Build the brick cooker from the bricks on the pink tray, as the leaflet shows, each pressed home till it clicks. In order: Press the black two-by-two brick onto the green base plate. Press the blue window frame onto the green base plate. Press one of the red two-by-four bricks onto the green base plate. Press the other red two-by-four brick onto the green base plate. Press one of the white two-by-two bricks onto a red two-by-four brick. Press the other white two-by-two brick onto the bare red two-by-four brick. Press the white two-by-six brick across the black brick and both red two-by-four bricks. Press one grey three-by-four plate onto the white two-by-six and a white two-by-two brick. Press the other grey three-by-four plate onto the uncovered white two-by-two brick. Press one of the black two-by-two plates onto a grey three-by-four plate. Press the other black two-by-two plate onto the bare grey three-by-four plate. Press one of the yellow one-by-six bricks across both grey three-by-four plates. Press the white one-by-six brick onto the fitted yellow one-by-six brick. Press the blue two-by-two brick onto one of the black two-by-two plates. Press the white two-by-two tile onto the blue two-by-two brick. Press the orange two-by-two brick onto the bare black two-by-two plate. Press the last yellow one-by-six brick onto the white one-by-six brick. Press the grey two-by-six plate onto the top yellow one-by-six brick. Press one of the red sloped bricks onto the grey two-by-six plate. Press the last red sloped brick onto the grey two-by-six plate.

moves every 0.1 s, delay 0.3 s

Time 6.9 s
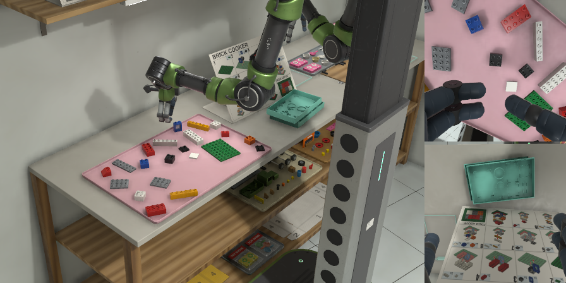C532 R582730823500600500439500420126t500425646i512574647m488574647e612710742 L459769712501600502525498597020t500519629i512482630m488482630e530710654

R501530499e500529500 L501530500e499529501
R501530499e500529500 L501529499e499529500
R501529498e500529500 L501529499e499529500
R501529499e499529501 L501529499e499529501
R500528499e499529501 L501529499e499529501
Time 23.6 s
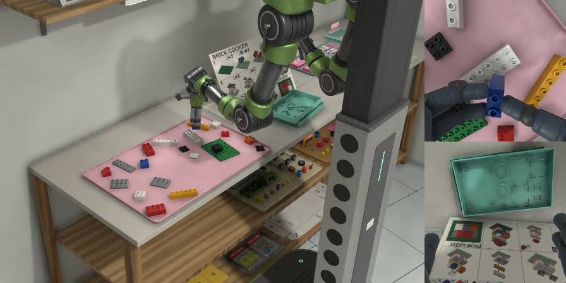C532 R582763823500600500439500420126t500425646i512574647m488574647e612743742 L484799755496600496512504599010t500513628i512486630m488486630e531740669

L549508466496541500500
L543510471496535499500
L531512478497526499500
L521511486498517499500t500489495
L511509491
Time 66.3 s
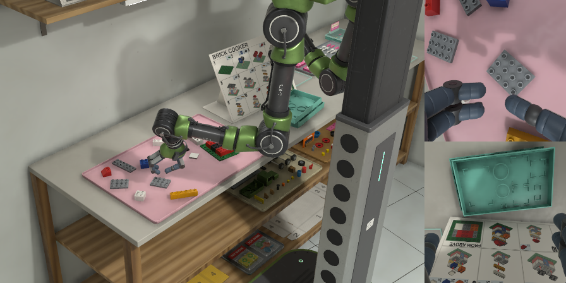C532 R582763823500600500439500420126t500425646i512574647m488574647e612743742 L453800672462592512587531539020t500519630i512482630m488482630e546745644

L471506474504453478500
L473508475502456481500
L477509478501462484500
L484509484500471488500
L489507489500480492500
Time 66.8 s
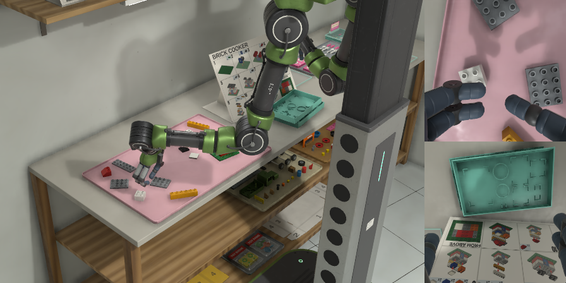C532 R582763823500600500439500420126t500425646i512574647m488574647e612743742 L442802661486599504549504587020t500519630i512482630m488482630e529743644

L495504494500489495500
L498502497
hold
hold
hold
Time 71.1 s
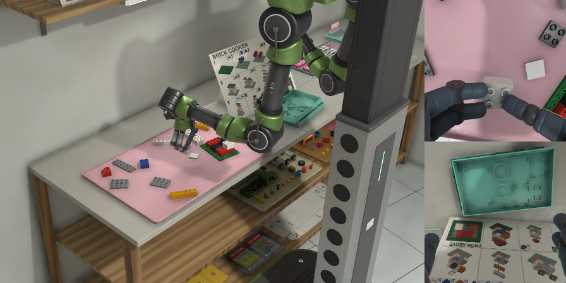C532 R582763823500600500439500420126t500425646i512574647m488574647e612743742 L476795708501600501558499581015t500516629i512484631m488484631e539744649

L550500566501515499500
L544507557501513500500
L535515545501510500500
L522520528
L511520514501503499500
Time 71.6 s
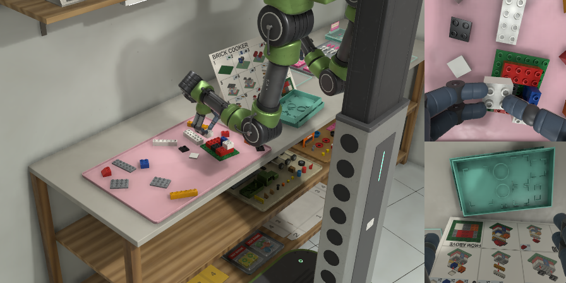C532 R582763823500600500439500420126t500425646i512574647m488574647e612743742 L495794735501600500575499567015t500516629i512484631m488484631e537744656

L504514505
hold
hold
hold
hold
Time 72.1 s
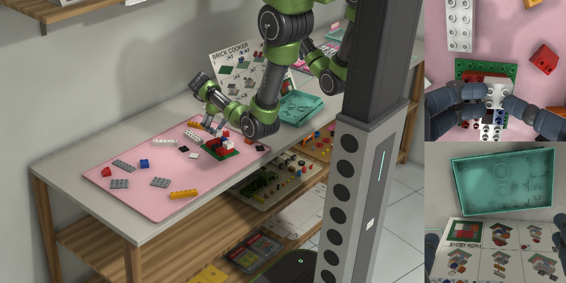C532 R582763823500600500439500420126t500425646i512574647m488574647e612743742 L502800744502600501579498561015t500516629i512484631m488484631e536743662

L502503497501501501500
L503507495
L503509494501502501500
L502507495
L501504497
L500502499500500500500
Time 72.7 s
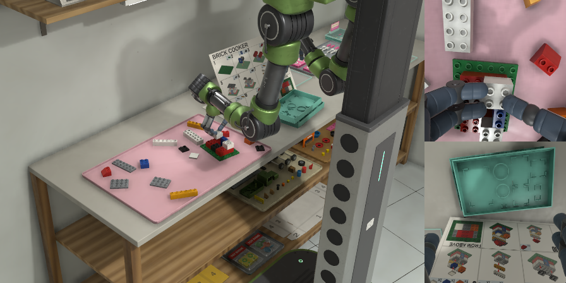C532 R582763823500600500439500420126t500425646i512574647m488574647e612743742 L503802744501600502580498561015t500516629i512484631m488484631e537743661

L500501498
L500501497
L501501496
L503501497
L503501498
L503501500
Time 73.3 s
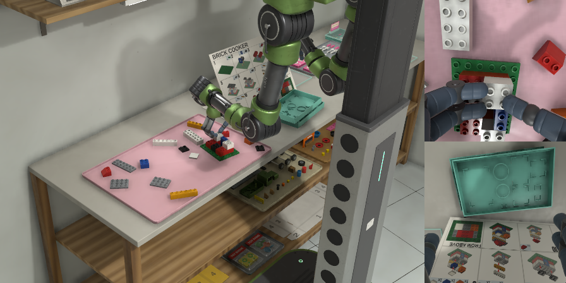C532 R582763823500600500439500420126t500425646i512574647m488574647e612743742 L503803743501600502580498560015t500516629i512484631m488484631e537743660

L501501500
L500502500
L500503499
L500506499
L500508499
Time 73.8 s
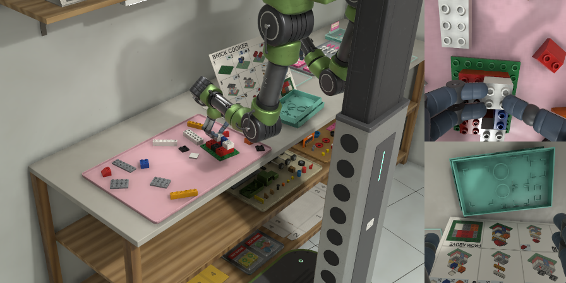C532 R582763823500600500439500420126t500425646i512574647m488574647e612743742 L503804743501600502580498560015t500516629i512484631m488484631e537743660

L500511498
L500511498
L500511498
hold
hold
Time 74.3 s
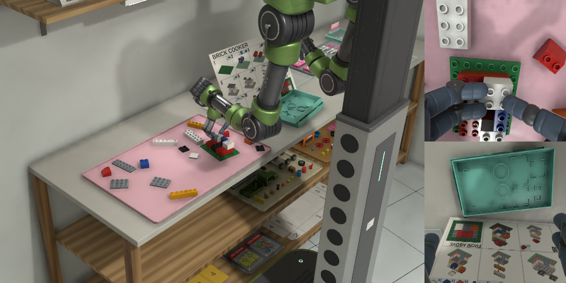C532 R582763823500600500439500420126t500425646i512574647m488574647e612743742 L504805743501600502580498560015t500516629i512484631m488484630e537743660

hold
L500504499t500493497i500506498m500506498
L499499499t500498499i500502499m500502499
L499497499t500501500i500499500m500499500
Lt500501500
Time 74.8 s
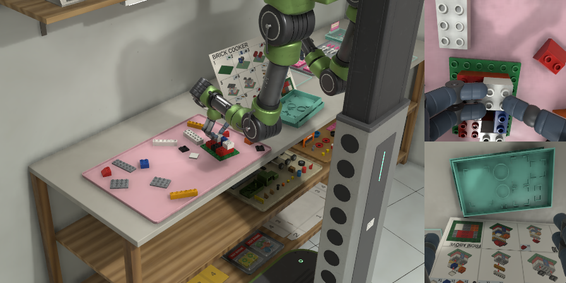C532 R582763823500600500439500420126t500425646i512574647m488574647e612743742 L503805743501600503580497560015t500516628i512484630m488484630e537743660

L500496499t500501500
L501494499
L501488499i500499500m500499500
L498483500t500501501
L485480506500499500500
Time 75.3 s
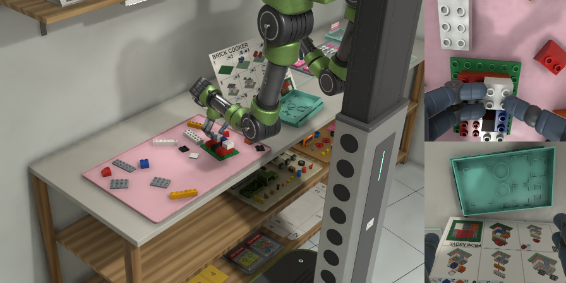C532 R582763823500600500439500420126t500425646i512574647m488574647e612743742 L503804743501600502580498560017t500517628i512483630m488483630e537743660

L470481513t500502501
L454491520500498500500m500499501
L446503522499498500500
L447514521
L455518518
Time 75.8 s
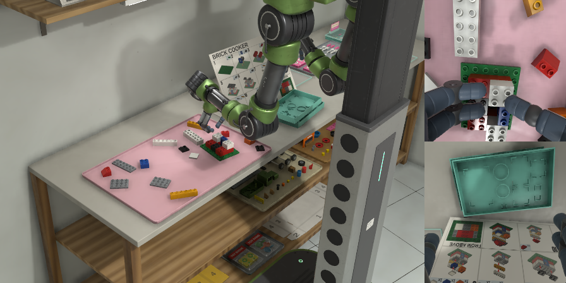C532 R582763823500600500439500420126t500425646i512574647m488574647e612743742 L498798745501600502580498560019t500518629i512482630m488483630e535742662

L468518512
L481515507
L491510503
hold
hold
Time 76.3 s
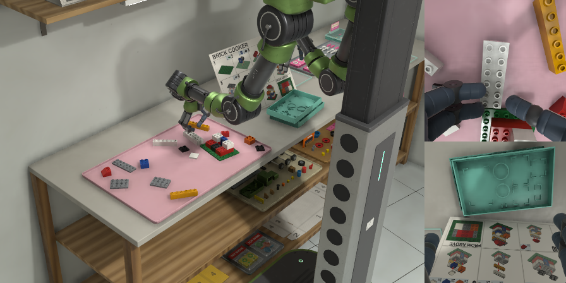C532 R582763823500600500439500420126t500425646i512574647m488574647e612743742 L480803753502600501579498562020t500519629i512482630m488482631e522736675

hold
hold
L500504499
L500509499
L501513499
L501513499
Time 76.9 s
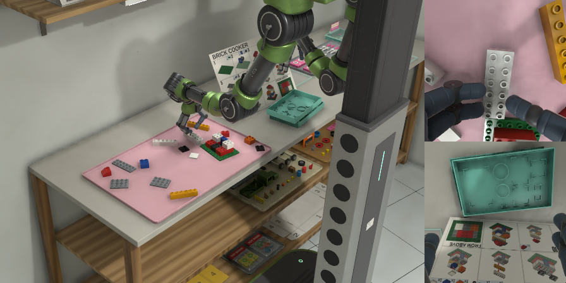C532 R582763823500600500439500420126t500425646i512574647m488574647e612743742 L479806753501600501579498562020t500519629i512482630m488482631e520734677

L501511499
L500507499
L500504499
hold
hold
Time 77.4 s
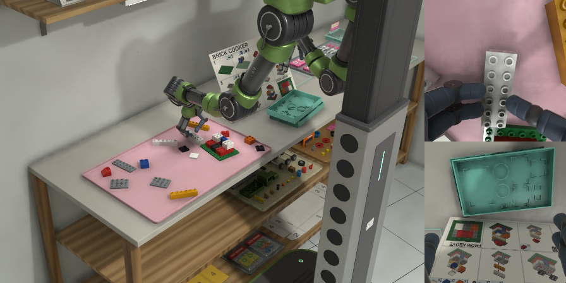C532 R582763823500600500439500420126t500425646i512574647m488574647e612743742 L479810753501600501579499562020t500519629i512482630m488482631e519734678

hold
Lt500496501i500504501m500505500
hold
Lt500496500i500505500m500505499
Lt500495500i500501500m500500499
Lt500497498i500503498m500503498
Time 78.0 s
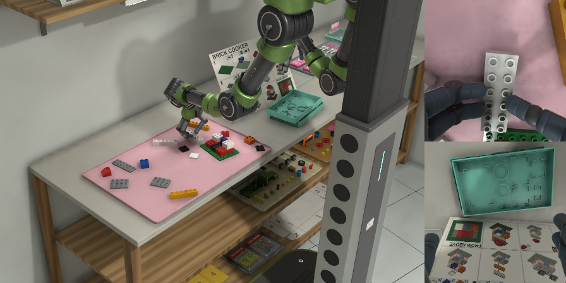C532 R582763823500600500439500420126t500425646i512574647m488574647e612743742 L479811753501600501579498562017t500518629i512484631m488484631e519733678

Lt500494496i500505497m500505498
Lt500492495i500508496m500508497
Lm500507497
Lt500491495
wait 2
L501492499
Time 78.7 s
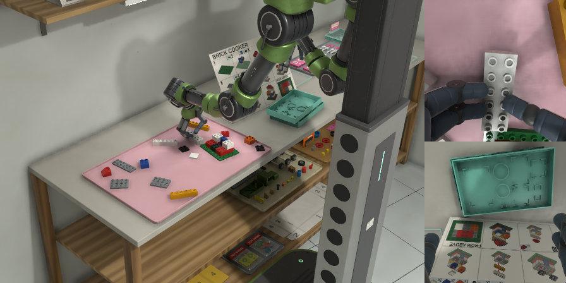C532 R582763823500600500439500420126t500425646i512574647m488574647e612743742 L479811753501600501579498562015t500516629i512485631m488485631e519733678

L502482497
L511469488500501500500
L522461477
L536466461t500494496i500506497m500504498
L546475451500501500500t500493496m500505498
L548489448500502500500t500492496i500507497
L544499453t500491495i500507496m500506497
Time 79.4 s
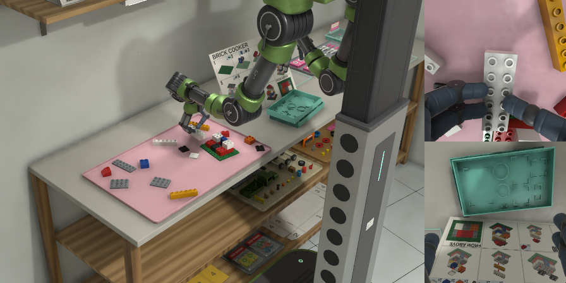C532 R582763823500600500439500420126t500425646i512574647m488574647e612743742 L482802750501600501579498561015t500516629i512485631m488485631e522736674

L533507465500502499500
L521510477
L511508488t500494497i500506497m500504499
hold
hold
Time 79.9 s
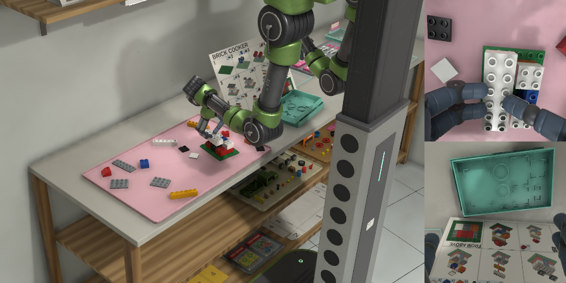C532 R582762823500600500439500420126t500425646i512574647m488574647e612743742 L498799733501600502580498559015t500516629i512485631m488485631e538744656

Lm500504498
hold
hold
L502503500498500499500
L503507501497500498500
L503508501
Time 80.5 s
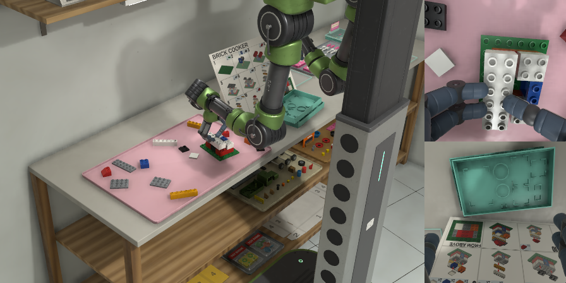C532 R582763823500600500439500420126t500425646i512574647m488574647e612743742 L500801731502600501581498559015t500516629i512485631m488485631e540744653

L503507501
L502504500
hold
L502501499
L503501499t500493496m500505498
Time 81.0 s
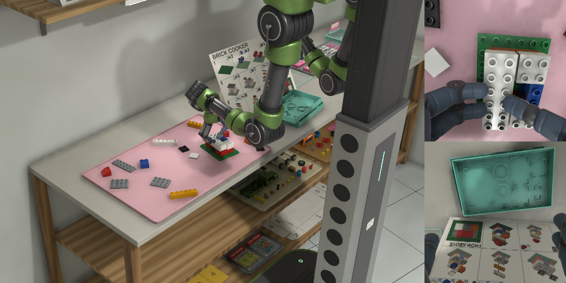C532 R582763823500600500439500420126t500425646i512574647m488574647e612743742 L501803731503600499581498559015t500516629i512485631m488485631e540744655

L503501500t500492495i500507496m500506497
L503501501i500508496
L501501501
L499501501t500492496i500507497m500505498
L499501500i500508496m500506497
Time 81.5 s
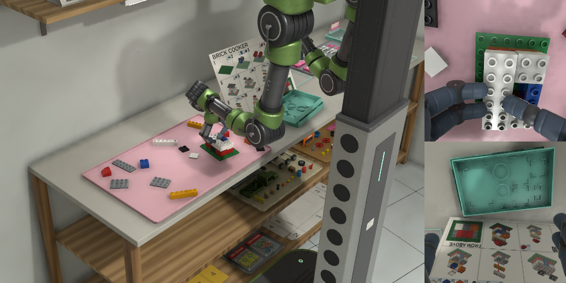C532 R582763823500600500439500420126t500425646i512574647m488574647e612743742 L502803732503600499581498559015t500516629i512485631m488485631e540744655

L500502499
L500505498
L500508498
L500512498
L501515497
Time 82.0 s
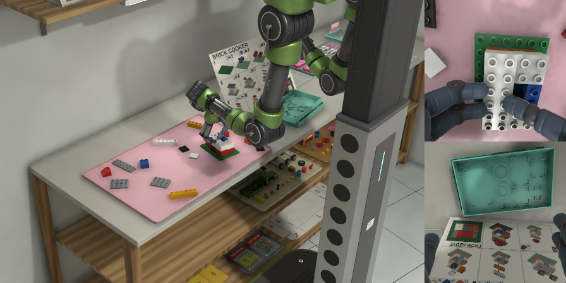C532 R582763823500600500439500420126t500425646i512574647m488574647e612743742 L502804732503600499581498559015t500516629i512485631m488485631e539744655

L501519497
L501522496
L501522496
L501522496i500507498
L501522496
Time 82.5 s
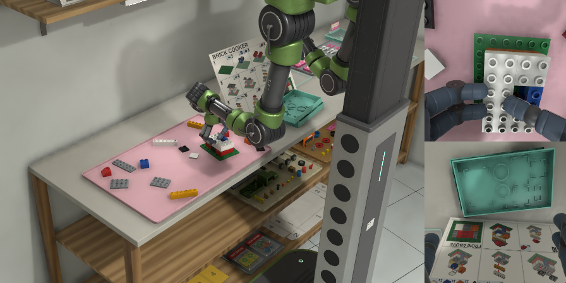C532 R582762823500600500439500420126t500425646i512574647m488574647e612743742 L502805732503600500581498559015t500516627i512484629m488485629e539744655

hold
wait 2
L500509497t500496500i500504500m500504500
L500498498t500500501i500501500m500501500
L500496498t500501500i500499500m500499500
L500495498i500499500m500499500
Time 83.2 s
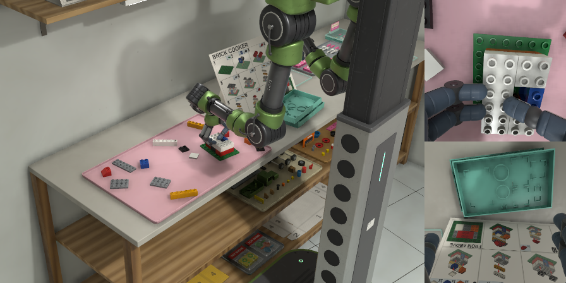C532 R583762823500600500439500420126t500425646i512574647m488574647e612743742 L502805732503600501581497559015t500516626i512484628m488484628e539744655

L500494498
L501492498
L501487498502501501500t500499500
L499482497504503502500t500501501i500499501m500498501
L490480488509513506500t500502503i500498502m500498502
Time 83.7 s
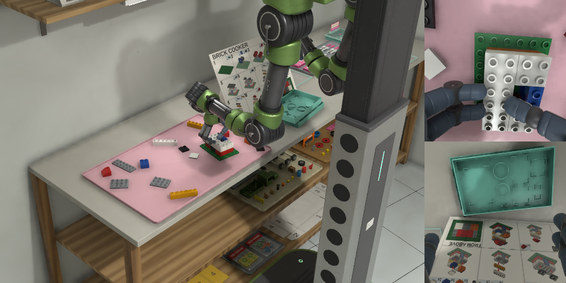C532 R582763823500600500439500420126t500425646i512574647m488574647e612743743 L501804732504600499581498559017t500517626i512483628m488484628e540744655

L481482477513524511500t500507503i500493502m500493502
L473488467516534517500t500509502i500492501m500492501
L470493463516539522500i500493501
L470498462513541526500
L471501463509542529500
